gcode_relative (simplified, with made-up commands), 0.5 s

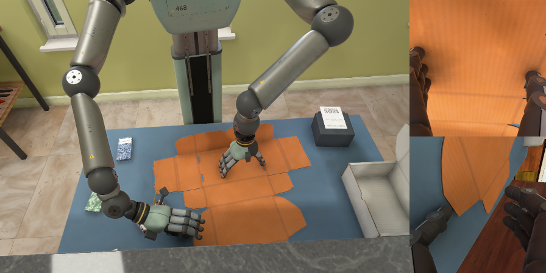R 706 -130 51, 27 81 -53, 17 50 85, 69, tips 0 -44 145, 23 43 146, 0 43 146, -23 43 146. L 487 78 17, 0 -1 -100, -2 100 -1, 126, tips 0 76 145, 23 -74 147, 0 -74 147, -23 -74 146. Base. Camera 1023 -93 858, -64 5 -77, 15 99 -6

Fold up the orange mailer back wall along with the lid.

T1 G91 G1 X-0.4 Y8.6 Z-0.1 A0.0 B0.0 C0.0 S70.7
T1 M100 (thumb) 0.0 -1.5 -0.1
T2 G91 G1 X0.0 Y0.0 Z0.0 A0.0 B0.0 C0.0 S117.1
T2 M100 (middle) 0.0 0.9 -0.6
